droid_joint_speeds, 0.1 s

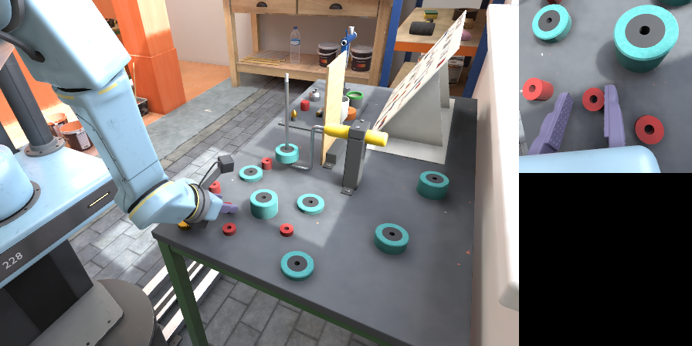R joints -2 53 16 132 115 50 -26, 446 241 17, 21 75 -63, 96 -28 -1, 40. Torso joints 468. Camera 759 -153 452, -42 70 -58, 87 48 -5

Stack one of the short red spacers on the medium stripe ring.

[0.00, 0.03, -0.01, -0.01, 0.00, 0.02, -0.03, 1.00, 0.000]
